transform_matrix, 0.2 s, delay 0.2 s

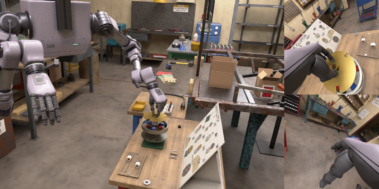R 476 -198 399, 0 0 -100, 100 0 0, 96, tips 15 -12 123, 26 105 124, 5 106 125, -16 106 122, -40 102 103. L 316 404 187, 0 0 -100, -100 -3 0, 14, tips 16 -26 124, 22 -66 125, 5 -45 63, -12 -43 55, -28 -41 50. Base. Camera 1278 -399 778, -75 55 -36, 58 82 4
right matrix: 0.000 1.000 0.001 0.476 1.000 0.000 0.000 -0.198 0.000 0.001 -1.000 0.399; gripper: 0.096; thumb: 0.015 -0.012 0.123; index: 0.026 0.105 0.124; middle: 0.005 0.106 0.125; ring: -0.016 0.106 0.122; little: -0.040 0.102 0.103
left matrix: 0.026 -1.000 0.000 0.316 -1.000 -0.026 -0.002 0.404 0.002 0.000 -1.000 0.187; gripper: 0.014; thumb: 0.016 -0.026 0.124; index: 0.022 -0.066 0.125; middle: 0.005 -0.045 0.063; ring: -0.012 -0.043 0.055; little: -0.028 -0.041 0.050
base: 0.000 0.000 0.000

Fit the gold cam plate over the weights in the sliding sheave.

left matrix: -0.009 -1.000 0.000 0.318 -1.000 0.009 -0.002 0.405 0.002 0.000 -1.000 0.176; gripper: 0.000; thumb: 0.020 -0.054 0.114; index: 0.020 -0.039 0.114; ring: -0.012 -0.042 0.056
